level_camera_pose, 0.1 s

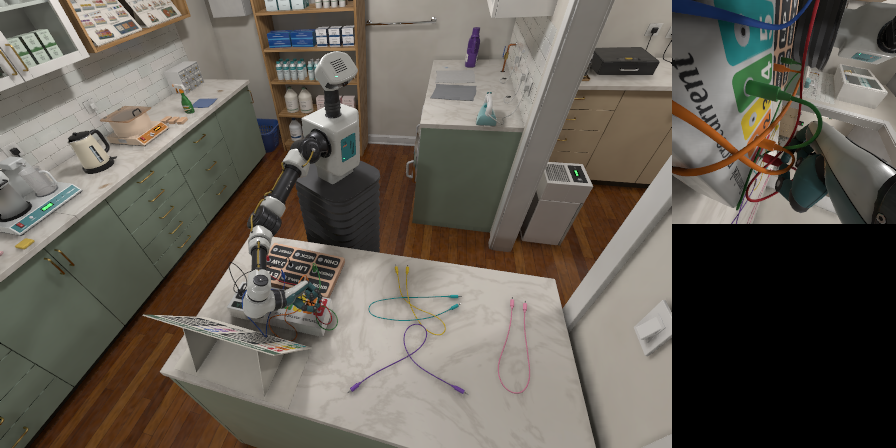R -133 918 601, 83 49 -25, 28 0 96, 0, tips 16 38 107, 19 54 109, 7 45 63, -10 43 56, -22 42 51. Base. Camera 1898, -6 68 73, 100 9 0
R467730400583549475528500596000t500500500i500500500m500500500r500500500l500500500 B500500500

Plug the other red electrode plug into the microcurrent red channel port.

R465730400585547475528500596000t503513492i503487492m500500501
